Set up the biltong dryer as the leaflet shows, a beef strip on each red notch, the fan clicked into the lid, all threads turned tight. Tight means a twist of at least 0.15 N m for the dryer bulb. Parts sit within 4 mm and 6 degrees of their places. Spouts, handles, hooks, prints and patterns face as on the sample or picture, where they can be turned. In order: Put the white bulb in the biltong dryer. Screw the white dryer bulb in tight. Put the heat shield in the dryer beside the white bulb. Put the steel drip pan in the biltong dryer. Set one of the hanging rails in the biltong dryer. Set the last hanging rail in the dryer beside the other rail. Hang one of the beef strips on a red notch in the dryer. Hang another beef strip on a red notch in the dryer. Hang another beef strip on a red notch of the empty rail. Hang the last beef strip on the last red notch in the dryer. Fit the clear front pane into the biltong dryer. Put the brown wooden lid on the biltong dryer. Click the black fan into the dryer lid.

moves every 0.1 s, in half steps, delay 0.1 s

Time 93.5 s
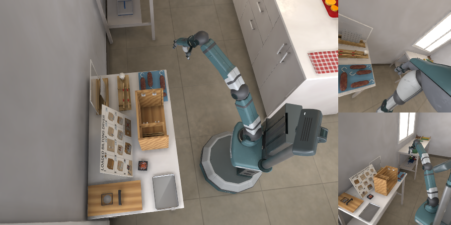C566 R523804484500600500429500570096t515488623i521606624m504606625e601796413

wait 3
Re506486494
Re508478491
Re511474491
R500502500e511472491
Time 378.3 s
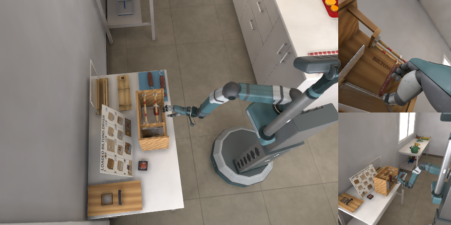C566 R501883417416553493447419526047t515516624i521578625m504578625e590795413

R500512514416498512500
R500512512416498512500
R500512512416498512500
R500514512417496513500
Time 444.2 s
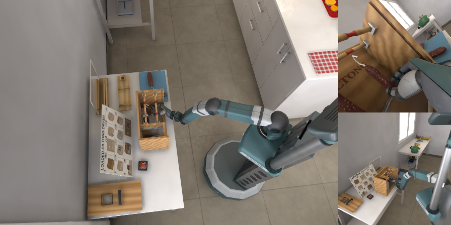C566 R474893423404502471471501596011t516532624i521559625m504559625e568815398

R470498506
R464494507502500501500
R467488507503500502500
R478478505
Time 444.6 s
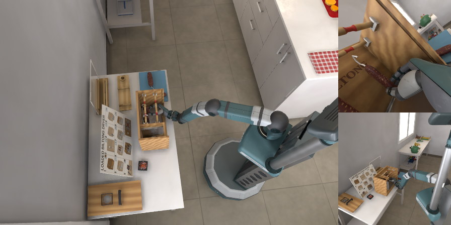C566 R468892424405502470470499595011t516532624i521559625m504559625e569819397

R489470502500500500500
R494464501
R498464499
R503470499501500503500t500510497m501495498
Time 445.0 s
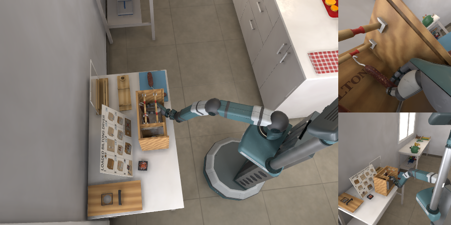C566 R466887425405502470470499595011t516532624i521559625m504559625e568814398

R509480501501500506500
R512496500499500509500
R512506500498500513500
R504514501500500514500
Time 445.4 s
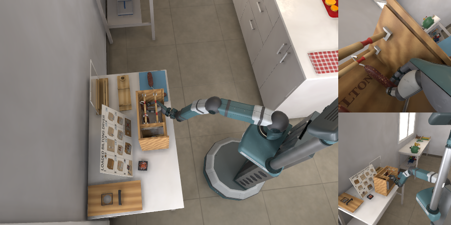C566 R467883425405498470470498595011t515532624i521559625m504559625e567811398

R499514502500500514500
R500508500
R502504501499500504500
R502500501
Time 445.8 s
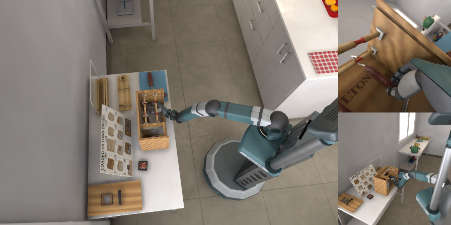C566 R468885425405490470470495595011t515532624i521558625m504559625e569819397

hold
hold
R500504500498500499500
R500508500498500496500
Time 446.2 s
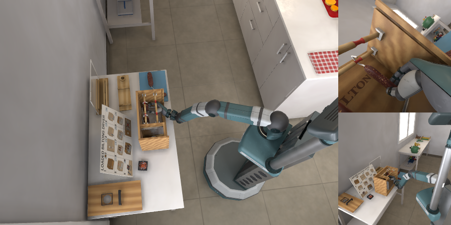C566 R468885425405489470470495595011t515532624i521558625m504559625e569820397

R500510500
R500510500498500499500
hold
hold
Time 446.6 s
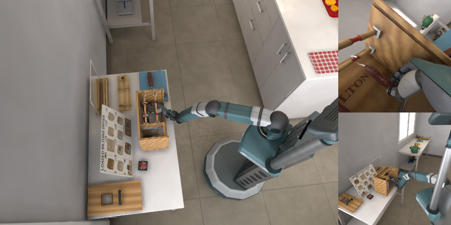C566 R468887425405490470470497595011t515532624i521558625m504559625e569821397

hold
R502500501
R501502503
hold
R500500500
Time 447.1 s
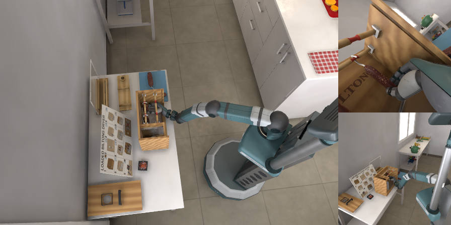C566 R468888425405490470470497595011t515532624i521558625m504559625e569822397

hold
hold
Rt501507498i500495498m500496499
Rt500502499i500498499m500499499
Rt500499500i500501500m500501500
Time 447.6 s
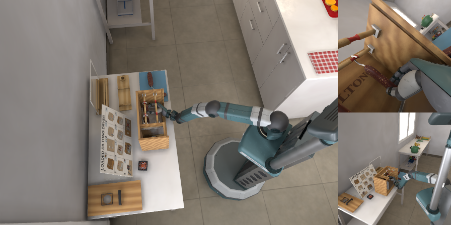C566 R468888425405490470470497595011t515532624i521558625m504559625e569822397

Rt500497500i500504500m500504500
Rt500496500i500506500m500505500
Rt500494500i500508500m500507500
Rt500497500i500506500
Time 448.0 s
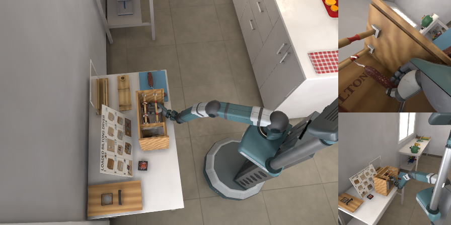C566 R468888425405490470470497595020t515528624i521563625m504563625e569822397

hold
Ri500501500m500504500
Rm500504501
Rm500505501
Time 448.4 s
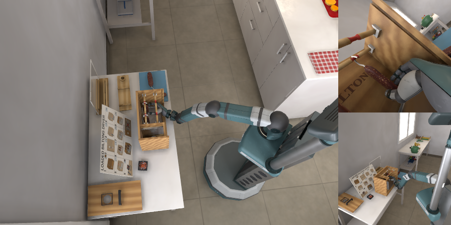C566 R468888425405490470470497595025t515526624i521568625m504565625e569822397

hold
Rm499505501
R503500502t500494500i500506500m499513500
R522500503500502500500t500488500i500512500m499521500
R546500506m500523499
R572500511500506500500m500522499
R589500513500506500500m500519499
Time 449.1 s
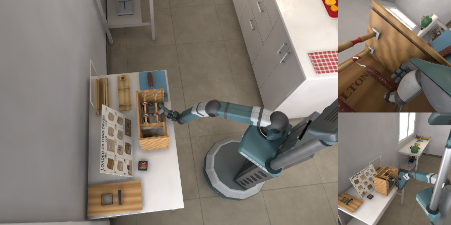C566 R472888424405490471471497596044t515517624i521577625m504574625e569819398

R599500510499508502500
R602500505499508502500
R609500495499506502500m500505499
R613500486501506503500m501499500
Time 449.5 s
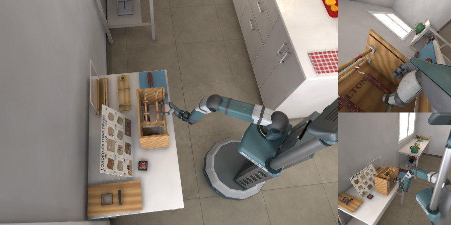C566 R495888427403490476476498597056t515514624i521580625m504591624e570810404

R606500474502504501500m501491501
R592500465m500489501
R568500470m500491501
R541500481
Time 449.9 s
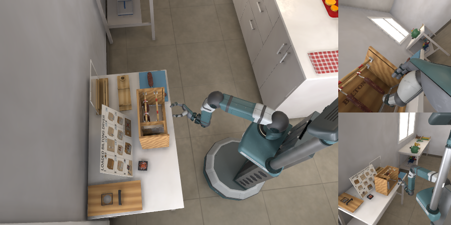C566 R516888421403490479479498598052t515514624i521580625m504583625e570808405

R520500492499500502500
hold
hold
hold
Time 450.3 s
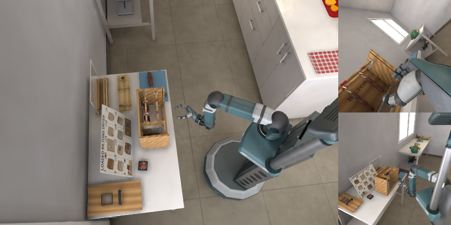C566 R520888420403489479479498598051t515514624i521580625m504580625e570808405

hold
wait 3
B502500499
B507500495
B516500490
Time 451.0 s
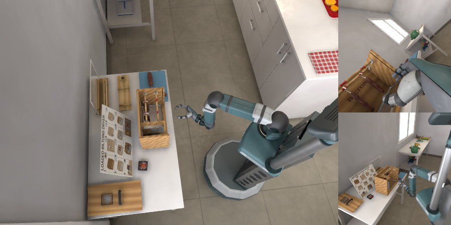C566 R520887421403489479480498598051t515514624i521580625m504580625e570808406

R497502501 B524500488
B532500488
B540500484
B547500478
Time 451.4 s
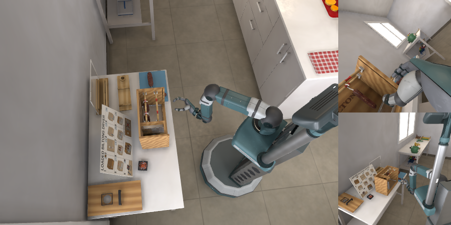C566 R515887441401489487487498599051t515514624i521580625m504580625e564808422

R499502504 B553500473
B558500468
B562500463
B565500458
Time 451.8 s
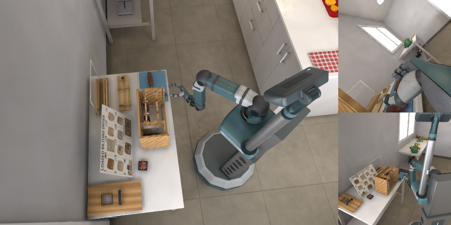C566 R507888468401489497497498600051t515514624i521580625m504580625e556808441

B569499454
R502500501 B571499450
B572498449
B571498448
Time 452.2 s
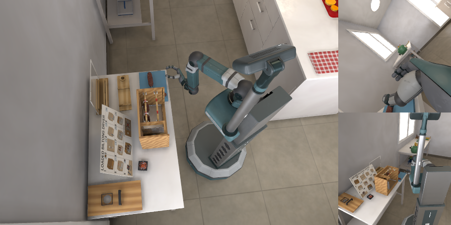C566 R502888508401489510510498599051t515514624i521580625m504580625e546808474

B570498449
B568498451
B565498453
B560498456
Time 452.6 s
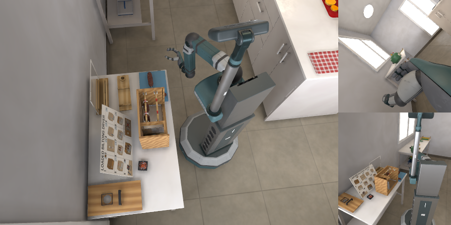C566 R503888550404489525525498597051t515514624i521580625m504580625e542809510

B555499460
B550499464
B543499468
B536499472
